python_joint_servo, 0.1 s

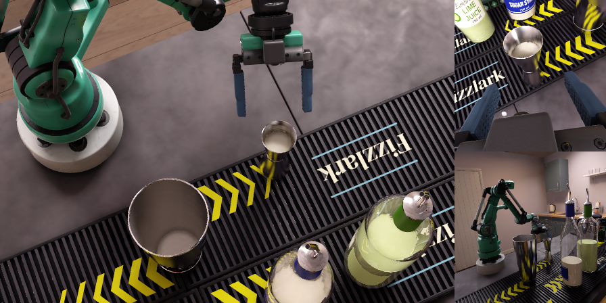R joints -47 28 146 -51 107 103, 271 94 105, 34 -72 -61, -90 -44 1, 76. Camera 365 -300 1026, -13 32 -94, 93 37 -1
arm.servo_j([-0.814, 0.492, 2.551, -0.884, 1.863, 1.791])
arm.gripper.move(0.076)

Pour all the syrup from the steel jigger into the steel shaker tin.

arm.servo_j([-0.814, 0.521, 2.573, -0.891, 1.867, 1.805])
